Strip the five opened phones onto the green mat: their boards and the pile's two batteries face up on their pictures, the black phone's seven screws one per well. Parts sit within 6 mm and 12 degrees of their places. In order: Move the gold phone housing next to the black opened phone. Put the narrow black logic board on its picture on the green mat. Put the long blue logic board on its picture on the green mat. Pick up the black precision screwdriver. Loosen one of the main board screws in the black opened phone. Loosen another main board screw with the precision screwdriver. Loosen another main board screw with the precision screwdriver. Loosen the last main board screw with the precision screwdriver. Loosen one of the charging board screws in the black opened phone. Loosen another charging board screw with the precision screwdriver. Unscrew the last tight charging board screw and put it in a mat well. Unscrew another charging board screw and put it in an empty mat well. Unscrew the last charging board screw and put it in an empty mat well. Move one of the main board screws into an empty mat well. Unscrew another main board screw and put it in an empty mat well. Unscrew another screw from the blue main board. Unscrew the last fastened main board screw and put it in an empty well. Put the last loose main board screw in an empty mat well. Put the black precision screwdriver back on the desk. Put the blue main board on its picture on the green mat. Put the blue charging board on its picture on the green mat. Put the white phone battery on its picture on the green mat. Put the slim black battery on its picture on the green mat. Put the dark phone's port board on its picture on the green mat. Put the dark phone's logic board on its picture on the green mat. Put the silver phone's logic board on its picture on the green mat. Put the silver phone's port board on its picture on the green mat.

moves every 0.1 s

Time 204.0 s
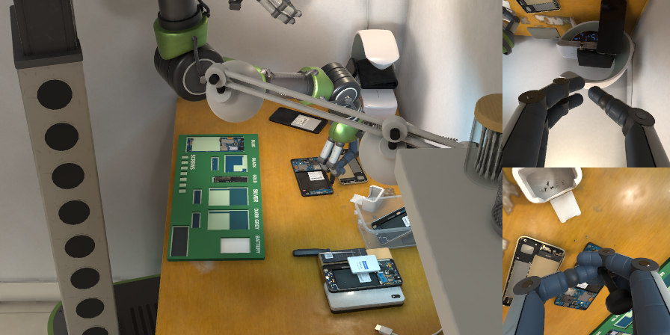C536 R548753593485598489428482433000t500504625i512499628m488504628e473663549 L524689662576564491508504600004t500511646i512490647m488490647e394654653

hold
hold
R500500500
R500501501
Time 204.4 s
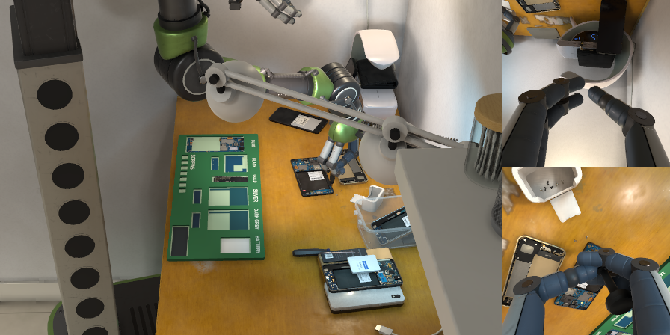C536 R548753593485598489428482433000t500504625i512499628m488504628e473663549 L524689662576564491508504600004t500511646i512490647m488490647e394654653

R500502501
R499503500
hold
hold
